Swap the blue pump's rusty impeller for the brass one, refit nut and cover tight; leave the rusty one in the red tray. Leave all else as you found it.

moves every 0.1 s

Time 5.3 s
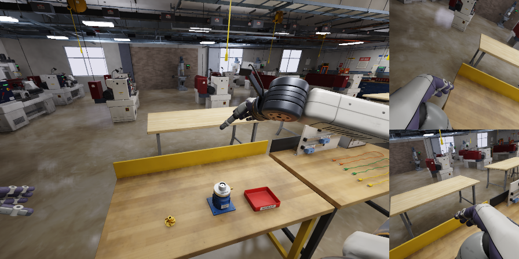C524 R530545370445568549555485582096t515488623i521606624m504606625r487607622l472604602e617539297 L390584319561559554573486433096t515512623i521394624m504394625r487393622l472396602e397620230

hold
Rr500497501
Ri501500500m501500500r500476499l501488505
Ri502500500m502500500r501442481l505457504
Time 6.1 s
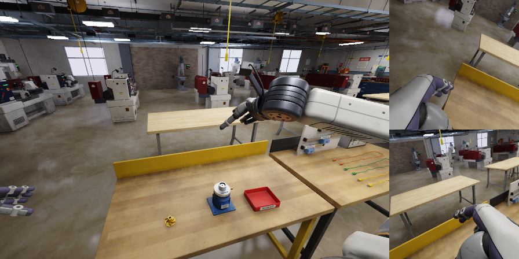C524 R530545370445568549555485582096t515488623i524605624m506606625r489540573l478538569e617539297 L390584319561558554573486433096t515512623i521394624m504394625r487393622l472396602e397620230

Rl500501491
R500502501t500508501i500489501m500492500r500501495l500501495
R501510503t500512501i500485501m500488500
R502520506500500499500t500513501i500487500m500488500r500500497
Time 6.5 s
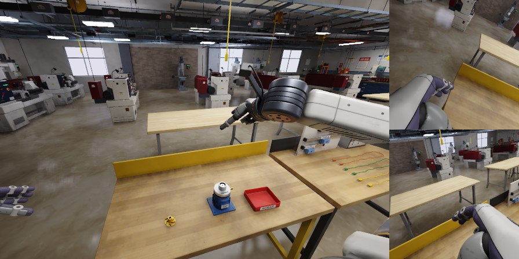C524 R530547371445568549555485582087t515495624i524595626m506599625r490540567l478539560e618540297 L390584319561558554573486433096t515512623i521394624m504394625r487393622l472396602e397620230

R503535510500500497500t500512500i500489500m500488500
R503547514499500494500t500506500i500495500m500489500
R504556517498500491500t500506500i500495500m500495500
R504559518497500488500t500502500i500499500
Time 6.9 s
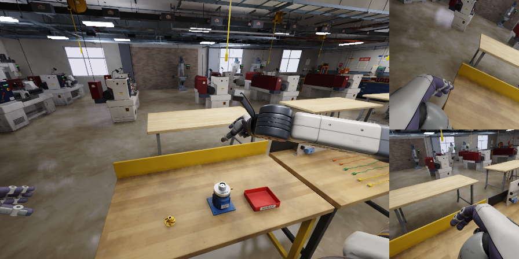C524 R532564376450572548554482582065t515505624i524586625m506586625r490540566l478539560e618542298 L390584319561558554573486433096t515512623i521394624m504394625r487393622l472396602e397620230

R504561518497500485500t501518499i499491500m500493499r500500498l501500499
R504561518497500484500t500503500i500498500m500498500r500500499l501500500
R503561519496501483500i500501500r500501500
R503561519496501482500r500500501l500500501
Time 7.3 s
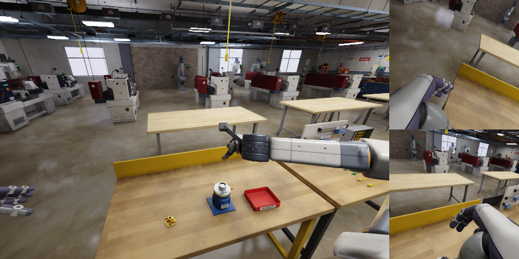C524 R534589383467583545549475583055t515513624i524582625m506584625r490540565l479539559e614550309 L390584319560558554573486433096t515512623i521394624m504394625r487393622l472396602e397620230

R503561518496501482500
R503562518497501483500
R503561518498501485500t500499500
R504560517498500487500
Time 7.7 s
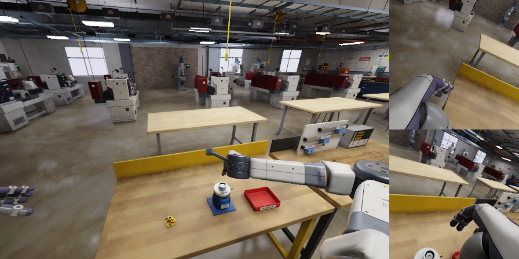C524 R536614390488590541543467584060t515510624i524584625m506585625r490540566l479539560e608571318 L390584319560559554573486433096t515512623i521394624m504394625r487393622l472396602e397620230

R504557516499500490500
R504550514500500493500
R503537511500500496500
R502524507
